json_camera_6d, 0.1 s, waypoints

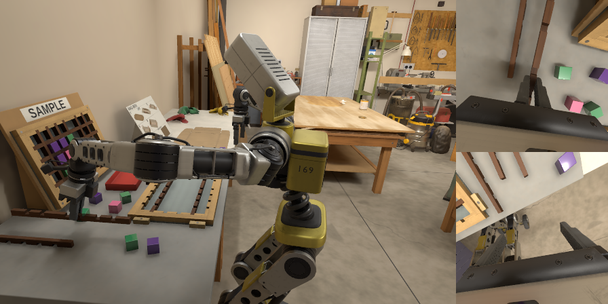R 54 -64 1346, -3 94 35, 29 -33 90, 110. L -439 178 814, -30 89 35, 7 -34 94, 11. Base. Camera 536, 3 -94 -35
{"right": {"position": [0.054, -0.064, 1.346], "rotation": [-0.957, -0.129, 0.260, 0.289, -0.326, 0.900], "gripper": 0.110}, "left": {"position": [-0.439, 0.178, 0.814], "rotation": [-0.951, -0.306, -0.043, 0.068, -0.342, 0.937], "gripper": 0.011}, "base": [0.000, 0.000, 0.000]}

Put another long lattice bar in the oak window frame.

{"right": {"position": [0.053, -0.064, 1.344], "rotation": [-0.957, -0.131, 0.259, 0.288, -0.323, 0.902], "gripper": 0.110}, "left": {"position": [-0.349, 0.164, 0.849], "rotation": [-0.955, -0.295, -0.038, 0.071, -0.348, 0.935], "gripper": 0.000}, "base": [0.000, 0.000, 0.000]}
